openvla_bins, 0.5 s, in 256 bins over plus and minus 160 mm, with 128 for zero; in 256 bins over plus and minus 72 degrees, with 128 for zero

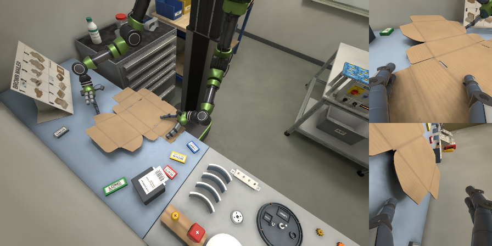R -505 -82 948, 41 87 -27, 17 -37 -92, 126, tips 0 -75 146, 12 74 146, -12 74 146. L -114 19 1005, -89 44 8, -32 -75 57, 126, tips 0 75 145, 12 -74 146, -12 -75 147. Base. Camera 1711, 7 -57 -82

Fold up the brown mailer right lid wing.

141 148 120 128 128 128 255 128 128 128 128 128 128 128 128 128 128 128 128 128 128 128 255 128 127 128 128 128 128 128 128 128 128 128 128
